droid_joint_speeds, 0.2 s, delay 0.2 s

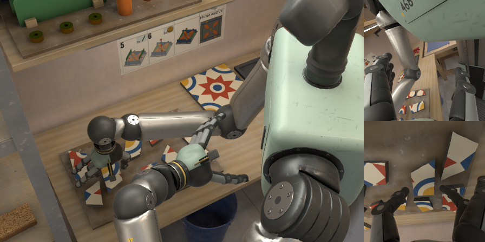R joints 17 3 -21 89 -8 -104 -3, 549 -145 54, 7 -16 -98, 87 49 -2, 64, tips 0 -42 145, 23 102 129, 0 40 146, -23 102 129. L joints 35 38 -40 136 -71 32 107, 203 -25 371, -63 -74 -25, -53 64 -56, 126, tips 0 76 145, 23 -74 147, 0 -74 147, -23 -74 147. Torso joints 917. Camera 207 640 1190, 10 -66 -74, -99 -16 0

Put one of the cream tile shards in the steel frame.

[-0.01, 0.03, -0.06, -0.12, 0.01, 0.12, 0.05, 0.49, 0.000, 0.000, 0.000, 0.000, 0.000, 0.000, 0.000, 0.000, 0.000, 0.000, 0.000, 0.000, 0.00, 0.00, 0.00, 0.00, 0.00, 0.00, 0.00, 0.00, 0.000, 0.000, 0.000, 0.000, 0.000, 0.000, 0.000, 0.000, 0.000, 0.000, 0.000, 0.000, 0.000]
